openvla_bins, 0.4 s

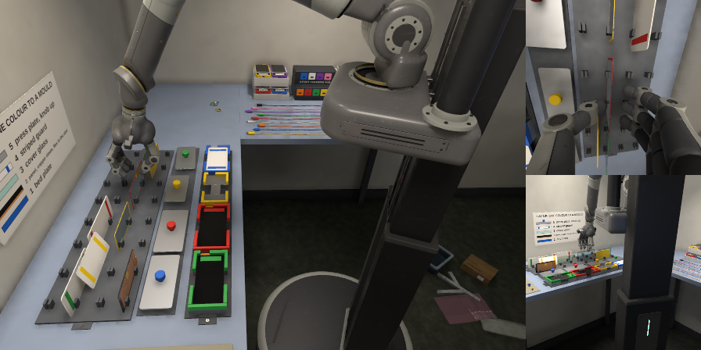R -386 -23 1034, -22 79 57, -97 -13 -18, 26, tips 0 -26 176, 30 23 178, 0 23 178, -30 23 178. Base. Camera 712, 4 -80 -59

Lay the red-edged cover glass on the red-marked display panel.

128 131 131 128 128 128 26 128 132 127 128 124 128 128 125 128 128 125 128 128 128 128
